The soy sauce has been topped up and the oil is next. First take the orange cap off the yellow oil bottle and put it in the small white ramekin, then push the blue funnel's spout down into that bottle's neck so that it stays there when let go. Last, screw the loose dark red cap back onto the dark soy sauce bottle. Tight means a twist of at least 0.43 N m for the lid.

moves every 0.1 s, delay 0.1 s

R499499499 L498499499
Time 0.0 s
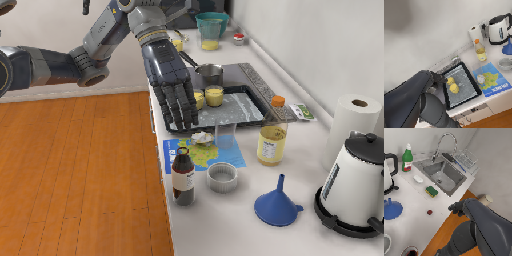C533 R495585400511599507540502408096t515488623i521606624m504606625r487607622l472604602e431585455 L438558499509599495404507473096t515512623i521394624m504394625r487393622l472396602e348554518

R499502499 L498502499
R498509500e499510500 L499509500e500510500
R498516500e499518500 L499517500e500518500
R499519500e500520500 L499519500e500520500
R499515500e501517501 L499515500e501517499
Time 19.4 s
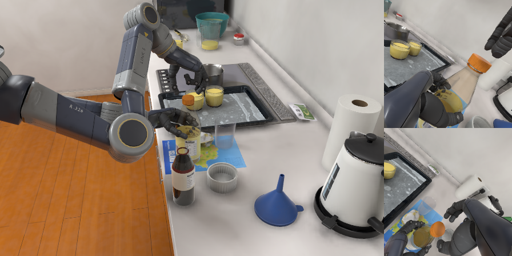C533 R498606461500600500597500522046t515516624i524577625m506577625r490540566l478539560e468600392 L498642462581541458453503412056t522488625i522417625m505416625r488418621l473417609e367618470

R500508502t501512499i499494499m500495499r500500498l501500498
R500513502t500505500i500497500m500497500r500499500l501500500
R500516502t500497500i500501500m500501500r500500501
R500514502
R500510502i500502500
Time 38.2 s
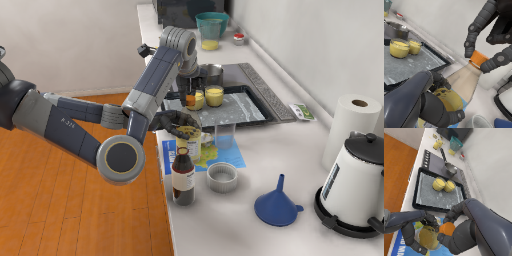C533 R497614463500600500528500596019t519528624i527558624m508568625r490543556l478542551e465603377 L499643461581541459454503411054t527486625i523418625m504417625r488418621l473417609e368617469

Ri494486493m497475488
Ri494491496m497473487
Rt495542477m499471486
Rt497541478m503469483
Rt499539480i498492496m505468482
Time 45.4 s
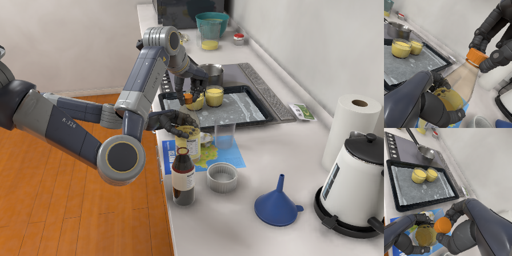C533 R499614463500600500563500577020t516530623i523571625m506559623r490542556l478542551e464604378 L498644463582541459455502411053t529485625i522418625m504417624r487418621l473417609e367618470

R498500500500500500500t515528484i496473490m499480490
Rt513519490m498475488
Rt511517490i499481491m496473485
Rt510518489i501480491m497471484
Rt509515491i500481491m497474485
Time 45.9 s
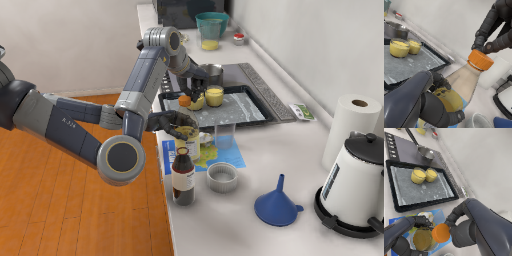C533 R499614463501600500563499577000t511559612i522555622m507559626r490542556l478542551e464604378 L498644461581541458453503412054t526487625i523420625m504418624r488418621l473417609e367618470

R497500500500499501500t505493505i499501500m499492494r500499502l500499501 Li497527494m500513498
R497500500500498501500t502462512i503527504m500519499r500498506l501498505
Rt501447512i502537503m501531499r500498509l501498508
Rt501439510i501533501m500528500
Rt506439504i499516499m499516500r500500504l500499504
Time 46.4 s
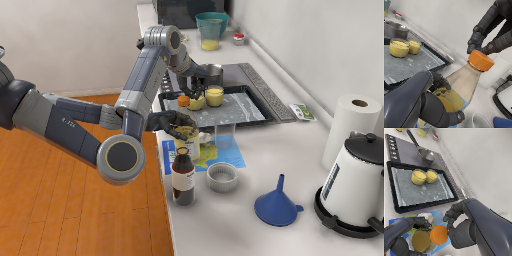C533 R499613463501600501562498578013t510548617i524576626m507576626r490540562l479540556e465603378 L497643461581541458453503412054t525489625i522421625m505418624r488418621l473417609e367618470

R497509498t509442498
Rt512448494
Rt504496499 Lt494453485i499530493m500514497r500509499
Rt498516504
Rt496520505 Lt495452484i499527494m500512497
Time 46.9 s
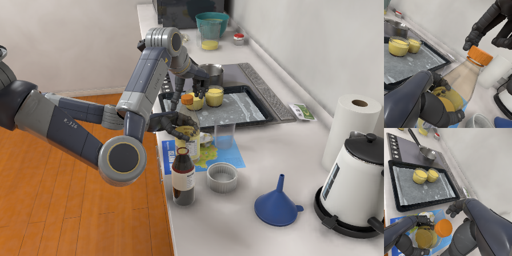C533 R499615463500600500562500579092t519485621i523592625m506591626r490540566l479539560e464604378 L499645462581541458453501412052t527486624i521420625m504418625r487418621l473417609e368617470

Rt497512502
hold
hold
hold
hold
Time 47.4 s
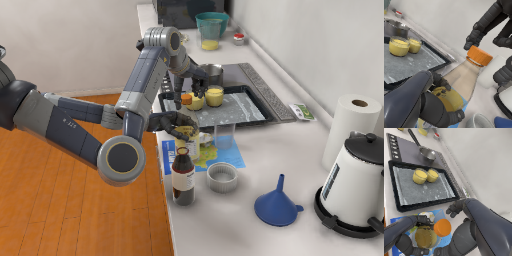C533 R499614463500600500562500578075t515501624i523592625m506591626r490540566l479539560e464604378 L498645462581541458453501412052t527486624i522420625m504418625r487418621l473417609e368617470

hold
hold
hold
R499499500
R499498500501501501500
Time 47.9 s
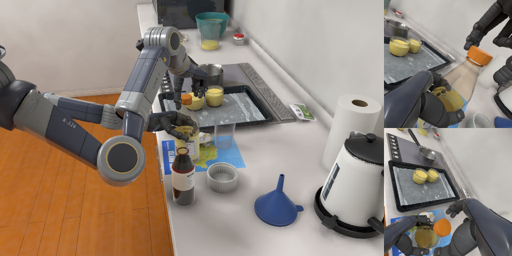C533 R498614463500600500562500578075t515501624i523592625m506591626r490540566l479539560e464604378 L498645462581541458453501412052t527486624i522420625m504418625r487418621l473417609e368617470

R499496499505504503500
R500493498510508504500
R500491497515512505500
R500491497518515507500
R499493495518515507500
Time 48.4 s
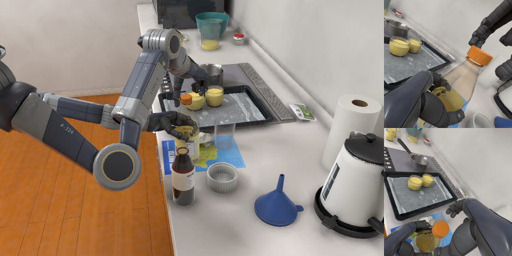C533 R498611462494598519573491568075t515501624i523592625m506591626r490540566l479539560e460611376 L498645462581541458453501412052t527486624i522420625m504418625r487418621l473417609e368617470

R499495494518515507500
R499498492518515507500
R498501490518515507500
R497502490519515507500e468528496
R497502490519514507500
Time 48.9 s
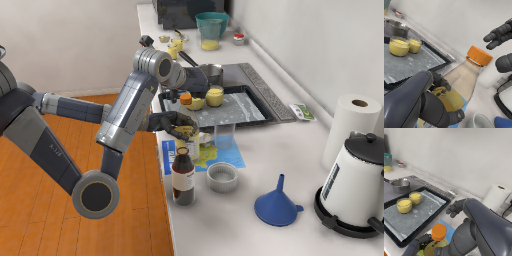C533 R498609460492586550589484542075t515501624i523592625m506591626r490540566l479539560e449623374 L498645462581541458453501412052t527486624i522420625m504418625r487418621l473417609e368617470

R497503491518514507500
R497503491518515507500
R497503491518515507500
R497503491518515507500
R496503492518514507500
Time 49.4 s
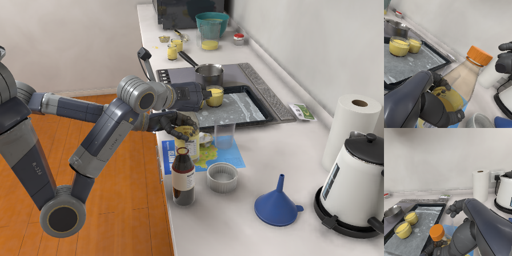C533 R497610455502559581599489506075t515501624i523592625m506591626r490540566l479539560e423639378 L498645462581541458453501412052t527486624i522420625m504418625r487418621l473417609e368617470

R496503493517513506500
R497502494513511505500
R498501496509508504500
hold
hold
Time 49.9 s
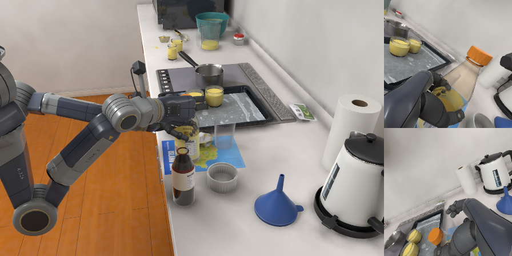C533 R497610452515538591599500484075t515501624i523592625m506591626r490540566l479539560e409643383 L498645462581541458453501412052t527486624i522420625m504418625r487418621l473417609e368617470

R499500500500500500500
Rt500499500i500501500m500497499
Rt500496500i497506500m499479493
Rt500491500i494510500m498462477
Rt500488499i493511499m500460462
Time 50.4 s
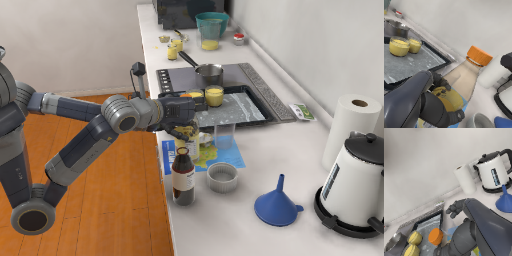C533 R497610452515537592599500484074t515500624i523594625m506584624r490540566l479539560e409643384 L498645462581541458453501412052t527486624i522420625m504418625r487418621l473417609e368617470

Ri495507498m501475461
hold
Rm500497490
Rt500499500m500499494
Lt496452484m500513498r501508499
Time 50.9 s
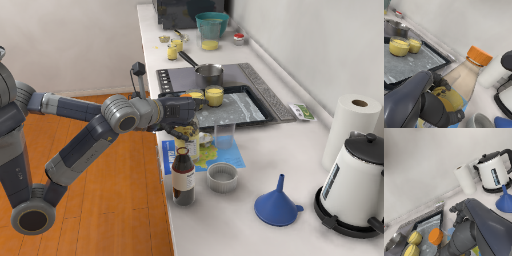C533 R497610452515537592599500484070t515488623i516603624m506543578r490540566l479539560e409643384 L498645462581541458453501412052t527486624i522420625m504418625r487418621l473417609e368617470

hold
R499500501t500505502i499495501
R499501502t500514502i499488501
R499501504i500489500
R499502506t500511500i500493499
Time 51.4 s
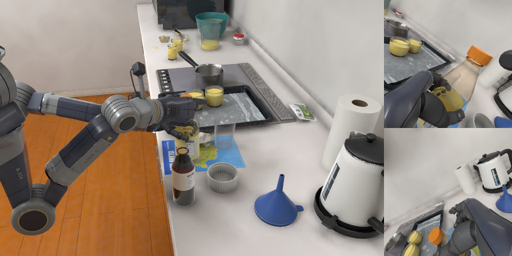C533 R497610453515538591599500484056t515497625i515593627m506543574r490540566l479539560e409643384 L498645462581541458453501412052t527486624i522420625m505418625r488418621l473417609e368617470

R499503506t500508499i500492499
R499503506t500509499i500488500
R499502507t500510500i500489500
R499502507t500507500i501493500
R499503507t502526496i503476495m501500498r500500498l500501498
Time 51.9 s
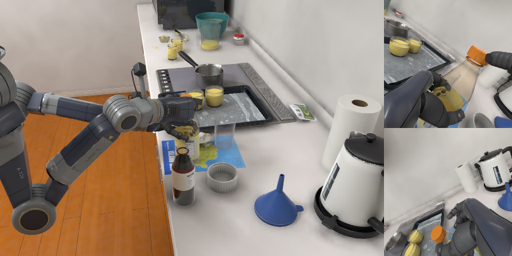C533 R497612456515538591599500484034t515512624i515579625m506543574r490540566l479539560e409643384 L498645462581541458453501412052t527486624i522420625m505418625r488418621l473417609e368617470

R499503507t500502500i500499500m500501500r500500501l500501500
R499503507t500506499i500495499r500500501
R499503507t499490501i498512502l500500501
R499503507m500500501
R499502506
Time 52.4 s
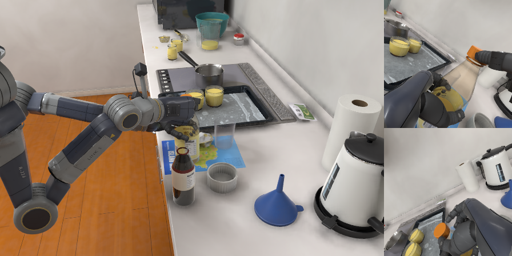C533 R496614460515537592599500484024t515520624i516573625m506544574r490540566l478540559e409643384 L498645462581541458453501412052t527486624i522420625m505418625r488418621l473417609e368617470

R499502506
R499502505
R499502504
hold
hold
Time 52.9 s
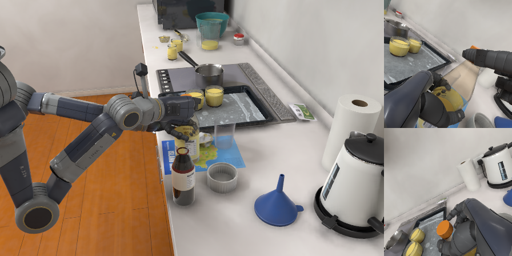C533 R496615463515538591599500484029t515516624i515577625m506544574r490540566l478539559e410643385 L498645462581541458453501412052t527486624i522420625m505418625r488418621l473417609e368617470

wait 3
R499499500
hold
hold
Rt500501500i500499500
R499499500t500506500i500494499
R499498500500499499500t501521497i502480496m500500497r500500497l501500498
Rt500504500i500495500m501500500r499500500l501500500
Ri500501501m500500501r500500501
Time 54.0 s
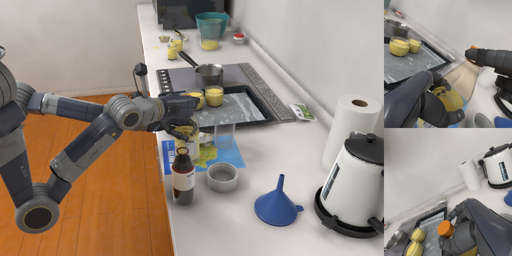C533 R496615463514537592599499485018t515524624i515570625m506544573r490540565l479539558e410643385 L498645462581541458453501412052t527486624i522419625m505418625r488418621l473417609e368617470

Rt502521494i503479494m500500499r500500499l500500499
R499500500t505543481i507459480m500500497r500500497l500500497
Rt508554469i510449467
Rm500500497r500500497l501500498
Rt507553469i510449467m500500497r500500497l501501498
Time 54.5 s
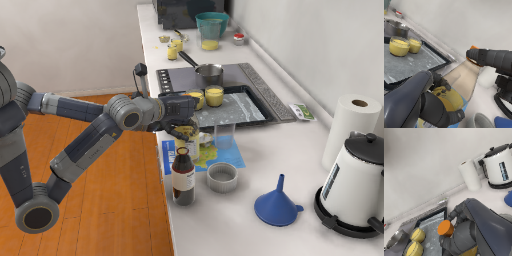C533 R496615463514537592599499485014t516528623i515570624m507544571r490540563l479540556e410643385 L498645462581541458453502412052t527486625i522419625m505418625r488417621l473417609e368617470

Rt507548471i511445466m500500497l501501498
Rt507545472i512443465m500500497r500500497l500500498
Rt506544473m500500497l500500498
R501500499500499500500i512442465m500500497r500501497l500500498
R502500499500494500500
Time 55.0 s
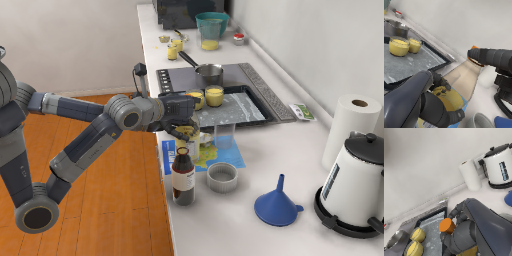C533 R496615463514537592599499486012t516532622i514574623m507544566r490540558l479540553e409643385 L498645461580542458453501412052t527485625i522419625m505418625r488417621l473417609e368617469

R503500499500488500500m500501498l500501498 Lt497453484i498529493m500514497
R503500499499484500500e522494486
R503500498499484500500m500501498r500501499
R502499498500490500500
Rt504545472i512443468r500501499l500501500
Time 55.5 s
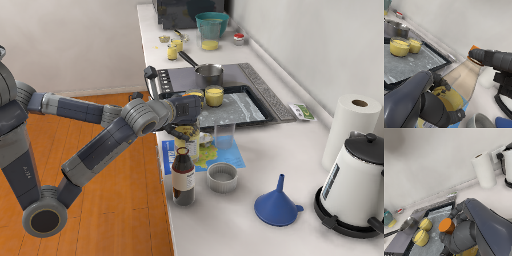C533 R496615463494538592600499507013t517531623i514574622m507545563r490541557l478541551e417641380 L498645461581542458453502412052t528486625i521419625m504418625r488418621l473417609e368617469

hold
hold
R501499499500491501500
R503499499500485501500 Lt494453484r500508500
R503499498500489500500
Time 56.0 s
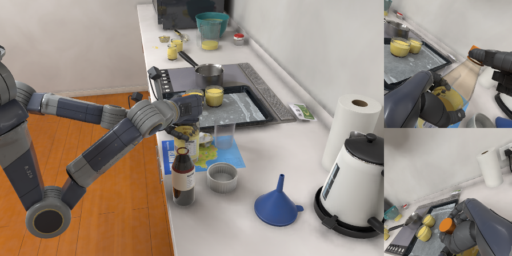C533 R496615463482538591598500519013t517531623i514573622m507545563r490542556l478542551e423639378 L498645461581542459454502411052t528486625i521419625m504418625r488418621l473417609e368617469

hold
hold
Rt502545472i511443468r499501499
R500499499500498500500
R502499499500492500500
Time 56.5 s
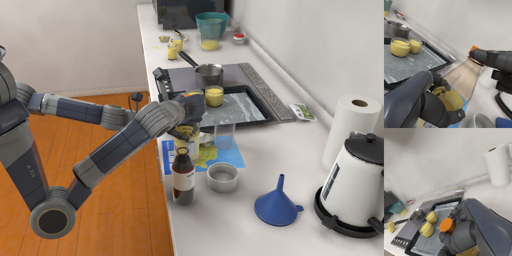C533 R496615463480538590598500522013t518531623i514573622m507545563r490543556l478542551e424638377 L498645461581542459454502411052t528486625i521419625m504418624r487418621l473417609e368617469

R503499499500487500500
R502499498500490500500
hold
Rt502541474i510442466
hold
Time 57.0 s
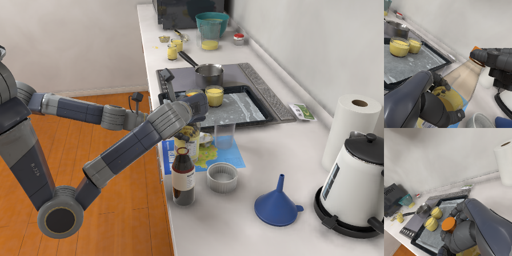C533 R496615463469538587594500534009t517535622i515573623m507545563r489543556l478542551e429636375 L498645461581542459453502412052t528486625i521419625m504418625r487418621l473417609e368617469

R499499500500500500500
hold
Lt493452484m500513498
hold
Rt502535479i508448474
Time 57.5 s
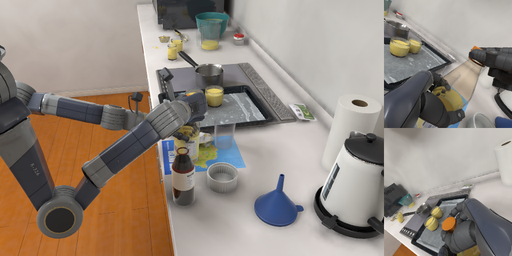C533 R496615464469538587594500533008t516536622i515573623m507545563r489543556l478542551e429636376 L498645461581542458453502412052t527486625i521419625m504418625r487418621l473417609e368617469

R503499497t500516493i503476494
R504499496t500499500i500501500
R503499496501499500500t500500499i500503500
Rt500501499i500505500
Rt499500499i500505500
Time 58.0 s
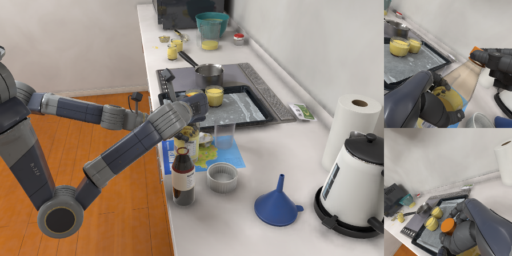C533 R496615463468537587594500534015t517530622i515575623m507545563r489543556l478542551e429636375 L498645461581542458453502412052t527486625i521419625m504418625r487417621l473417609e368617469

Rt499485501i500512502m500499504r500499504l501498502
Rt499474501i500517502m500499506r500499503l500499502
Rt499474501i500512502m500500506r500498507l500499504
Rt499488500i500503500m500500506r500499504l500499503
Rt500499500i500496500m500500505l501498504
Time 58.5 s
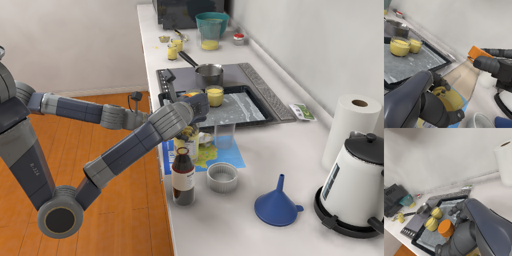C533 R497614462468537587594500534050t515503624i515592625m507544570r490541562l478540555e429636375 L498645462581541458453501412052t527486625i521419625m504418625r487418621l473417609e368617470

Ri500495500m500499504r500500502l501499503
Rl501499503
Rm500500501r500500502 L497508502
Rr500500502l500500502 L498505503t497459488i500524495m500511498r501507500
Rm500500501 L498503503t497482498i500510499m500505500r500503500
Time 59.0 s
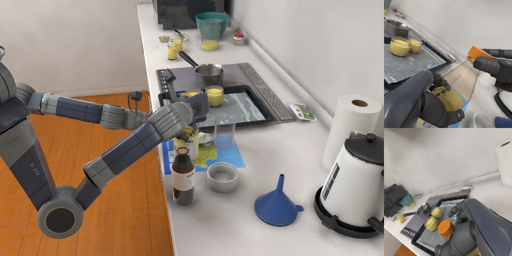C533 R497615462468537587594500534044t515506624i515587625m507543574r490541565l479539559e429636375 L498645462581542458453501412052t527486625i521419625m504418625r487418622l473417609e367617470

R499498500 L498501502t500501500i500499500m500499500r500499500
R499494499496500498500 L498499502t499501500i499498500m500498500r500498500l500498500
R499489497491501497500 L498497501t499501500i499497500m500497500r500497500l500496500
R499484496486502496500 Lt499501500i500497500m500497500r500496500l501498500
R500481495481502494500 L498497500t495510499i500490500m500490500r500490500l500492499
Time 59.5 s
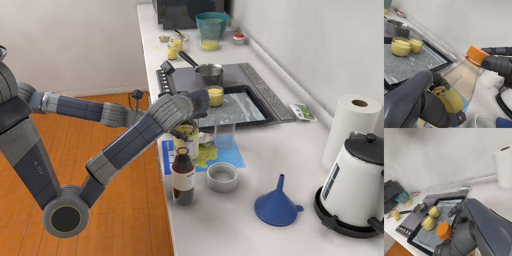C533 R498611461471549582594501533044t515506624i515587625m507543574r490541566l478539560e435632373 L498644463580542458454500411061t527491625i520415625m504414625r487414622l473414609e367618471

R499483498478501493500 Lt490519499i501482500m500482500r501484500l500488496
R498487502476502493500 Lt489517499i500487500m500486500l500491497
R498491504475502493500e540463500 Lt490510499i500497500m500495500r500495500l500495498
R498493505474502493500e538460504 Lt496499500i500503500m500503500r500502500
R498493505475503493500e535460511 Lt500496501l499496498
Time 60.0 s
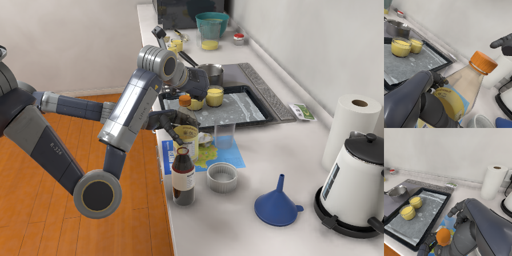C533 R498606461483584551596502529044t515506624i515587625m507543574r490541566l478539560e456614372 L498644463580542458454500411094t514510624i521402626m504400625r487400622l473403606e367617471

R498494505475502492500 L499498500t501495501
R498495505475502492500 L499496500t501496500
R498494506475502493500 L498493500
R497495505479502494500 L498491500t500497500
R497496504484502495500 L498489500
